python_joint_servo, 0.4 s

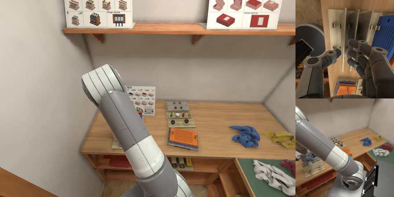R joints -12 40 -22 114 18 31 0, 568 -69 1045, 7 -5 -100, 81 -59 9, 18, tips 0 -22 176, 30 19 178, 0 20 178, -30 20 178. Torso joints 976. Base. Head -35 41. Camera 9 109 1853, 62 -43 -66, -57 -82 0
arm.servo_j([-0.204, 0.690, -0.380, 1.984, 0.312, 0.541, 0.007])
arm.gripper.move(0.018)
arm.move_thumb(0.000, -0.022, 0.176)
arm.move_index(0.030, 0.019, 0.178)
arm.move_middle(0.000, 0.020, 0.178)
arm.move_ring(-0.030, 0.020, 0.178)
torso.move(0.976)
base.move(0.000, 0.000, 0.000)
head.move(-0.604, 0.720)

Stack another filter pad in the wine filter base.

arm.servo_j([-0.210, 0.699, -0.385, 1.982, 0.310, 0.538, 0.013])
arm.gripper.move(0.015)
arm.move_thumb(0.000, -0.020, 0.176)
arm.move_index(0.030, 0.018, 0.178)
arm.move_middle(0.000, 0.018, 0.178)
arm.move_ring(-0.030, 0.019, 0.178)
head.move(-0.603, 0.720)
